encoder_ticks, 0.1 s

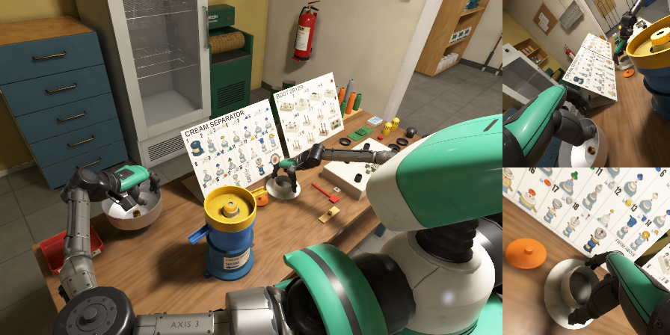R joints 89 23 -105 59 73 -35 30, 696 -94 765, 0 0 -100, 94 34 0, 96, tips 15 -9 124, 24 102 125, 7 102 125, -10 40 66, -22 39 59. L joints 105 81 -98 79 139 -56 -66, 568 415 973, 21 -22 -95, -63 71 -30, 27, tips 15 -26 124, 23 -68 125, 7 -68 125, -10 -40 66, -21 -39 60. Torso joints 219. Camera -80 401 1586, 70 -31 -64, -36 -93 6
3064,2307,852,2723,2880,1655,2385,96,15,-9,124,24,102,125,7,102,125,-10,40,66,-22,39,59,3248,2966,929,2951,3634,1409,1298,27,15,-26,124,23,-68,125,7,-68,125,-10,-40,66,-21,-39,60,219

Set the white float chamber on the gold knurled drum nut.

3064,2307,852,2722,2881,1655,2384,95,15,-9,124,24,102,125,6,103,125,-10,40,66,-21,40,58,3203,2983,929,2949,3670,1524,1293,27,15,-25,124,24,-68,125,7,-68,125,-10,-40,66,-21,-39,60,219
